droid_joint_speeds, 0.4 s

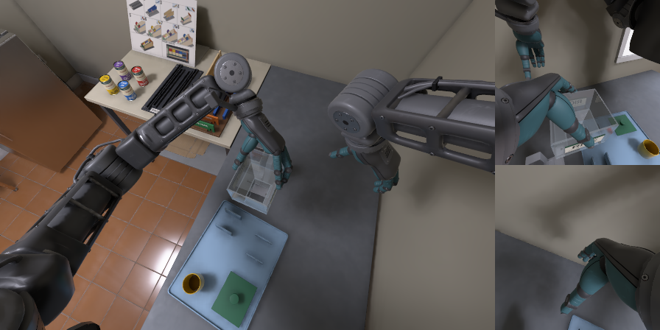R joints 134 12 -136 100 116 -82 162, 511 -133 372, 15 12 -98, -11 -99 -13, 96, tips 15 -12 123, 21 106 124, 4 106 125, -13 107 122. L joints 52 29 -41 96 107 -102 -21, 412 77 360, -54 -1 -84, 6 100 -5, 96, tips 15 10 124, 21 -104 125, 4 -102 125, -13 -102 121. Torso joints 500. Base. Head 22 63. Camera 218 24 804, 42 17 -89, 38 -93 0

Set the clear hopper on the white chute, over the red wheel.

[0.00, 0.00, 0.00, 0.00, 0.00, 0.00, 0.00, 0.00, 0.000, 0.000, 0.000, 0.000, 0.000, 0.000, 0.000, 0.000, 0.000, 0.000, 0.000, 0.000, 0.47, 0.05, -0.14, -0.71, 0.19, -0.10, -0.42, 0.13, 0.000, 0.000, 0.000, 0.000, 0.000, 0.000, 0.000, 0.000, 0.000, 0.000, 0.000, 0.000, 0.003, 0.000, 0.000, 0.000, 0.00, 0.00]
